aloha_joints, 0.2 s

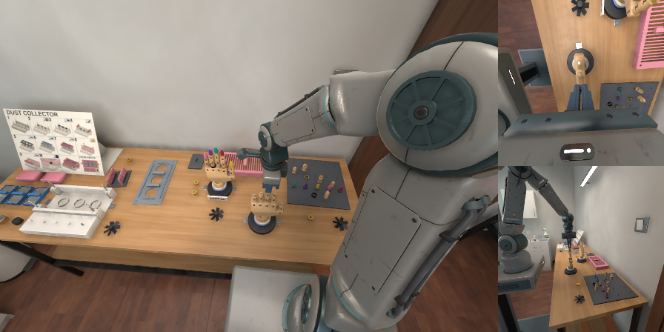R joints 13 11 37 129 -9 42 -61, 393 135 239, 0 1 -100, 100 3 1, 3. Torso joints 555. Base. Camera 1 158 784, 66 7 -75, 10 -99 0
[0.223, 0.185, 0.654, 2.254, -0.155, 0.737, -1.069, 0.03, 0.555, 0.000, 0.000, 0.000]

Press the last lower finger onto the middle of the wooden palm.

[0.217, 0.197, 0.649, 2.259, -0.167, 0.723, -1.057, 0.00, 0.555, 0.000, 0.000, 0.000]
